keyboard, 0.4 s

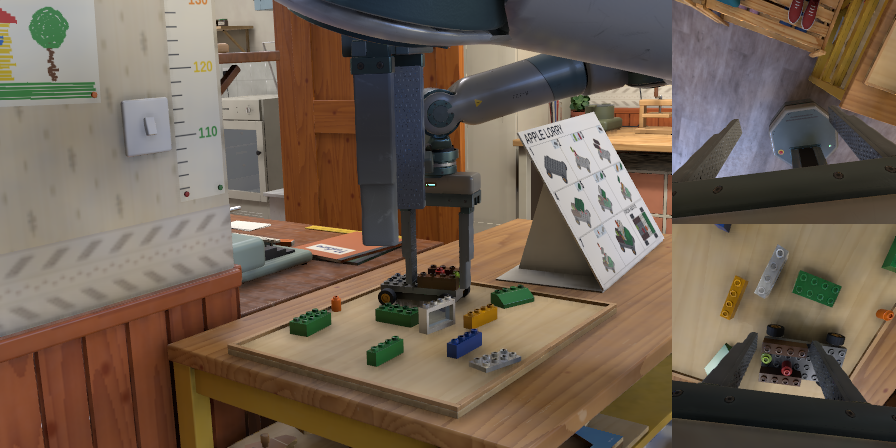R 144 353 1267, 0 100 0, -90 0 44, 77. L 42 122 638, 0 100 0, 24 0 97, 128. Base. Camera 1212, -1 20 98, 100 5 0

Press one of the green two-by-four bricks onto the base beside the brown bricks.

R> a13 r42 s11 e2
